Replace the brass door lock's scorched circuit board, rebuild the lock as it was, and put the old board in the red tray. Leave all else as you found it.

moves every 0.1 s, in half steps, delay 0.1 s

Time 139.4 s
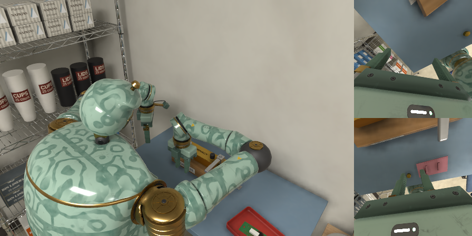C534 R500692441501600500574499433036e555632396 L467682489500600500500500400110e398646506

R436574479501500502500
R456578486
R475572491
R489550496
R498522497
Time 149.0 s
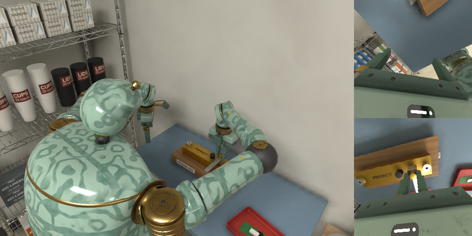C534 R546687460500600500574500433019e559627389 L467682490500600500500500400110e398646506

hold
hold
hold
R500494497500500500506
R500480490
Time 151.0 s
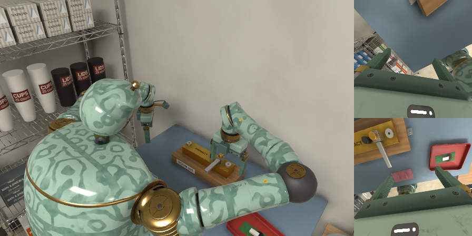C534 R545668424500600501574500433110e569617356 L467682489500600500500500400110e398646506

hold
hold
hold
hold
hold
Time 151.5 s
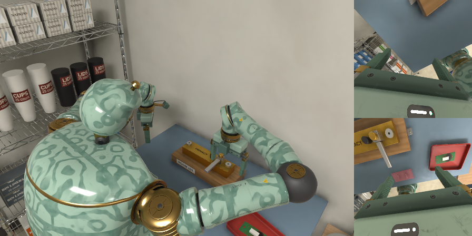C534 R545668424500600501574500433110e569617356 L467682489500600500500500400110e398646506

done
